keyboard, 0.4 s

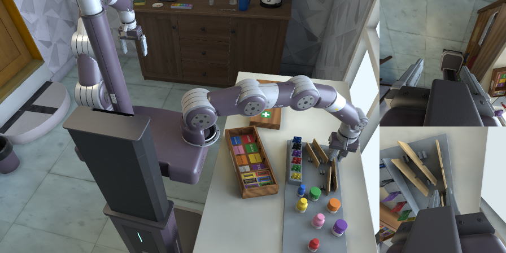R 531 964 720, 0 100 2, 96 1 -27, 19. L -310 707 1197, 0 100 0, 96 0 -28, 94. Base. Camera 1045, -5 72 69, 100 7 0

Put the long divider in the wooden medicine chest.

R> d5 r6 w7 i9 l3
